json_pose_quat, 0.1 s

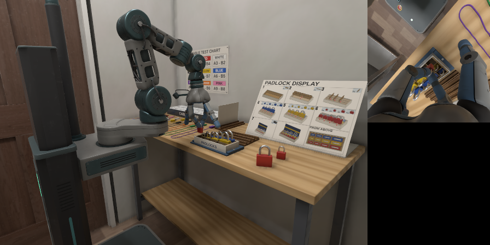R 385 -162 915, 0 -9 -100, 100 -4 0, 0, tips 0 -7 157, 98 0 156, 0 7 157, -109 0 150. Base. Camera -239 -817 1146, 61 75 -24, 77 -64 -4
{"arm": {"position": [0.385, -0.162, 0.915], "rotation": [0.032, 0.719, 0.694, -0.034], "gripper": 0.000, "thumb": [0.000, -0.007, 0.157], "index": [0.098, 0.000, 0.156], "middle": [0.000, 0.007, 0.157], "ring": [-0.109, 0.000, 0.150]}, "base": [0.000, 0.000, 0.000]}

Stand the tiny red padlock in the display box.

{"arm": {"position": [0.386, -0.158, 0.904], "rotation": [0.033, 0.709, 0.704, -0.029], "thumb": [0.000, 0.002, 0.152], "index": [0.098, 0.000, 0.155], "middle": [0.000, -0.006, 0.149], "ring": [-0.108, 0.000, 0.150]}}
